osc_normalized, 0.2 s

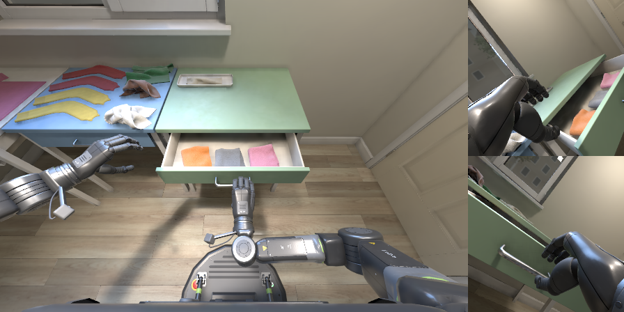R 390 -12 706, 74 0 -67, 67 0 74, 36, tips 15 22 124, 21 73 125, 4 73 126, -13 74 121, -27 76 109. L 422 318 864, 51 -44 -74, -57 47 -67, 59, tips 15 -10 125, 21 -84 125, 4 -84 125, -13 -85 121, -27 -87 109. Base. Head 0 48. Camera 127 2 1291, 58 0 -82, 0 -100 0

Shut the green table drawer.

[0.083, 0.037, -0.109, 0.001, -0.001, -0.009, 0.32, 0.000, 0.006, -0.003, 0.001, -0.008, -0.003, 0.000, -0.004, -0.006, 0.000, 0.000, 0.000, 0.000, 0.000, 0.000, 0.000, 0.000, 0.000, 0.000, 0.000, 0.000, -0.23, 0.000, 0.000, 0.000, 0.000, 0.000, 0.000, 0.000, 0.000, 0.000, 0.000, 0.000, 0.000, 0.000, 0.000, 0.000, 0.000, 0.000, 0.000, 0.000, 0.000]
